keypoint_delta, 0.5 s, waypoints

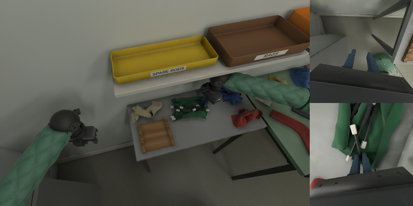R 267 725 438, -9 99 -6, -53 0 85, 9. L -308 645 199, 0 100 0, 100 0 4, 34. Base. Camera 748, -2 85 52, 100 3 0

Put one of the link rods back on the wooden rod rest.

R500500500497500504503500496 L500500500 B500500500
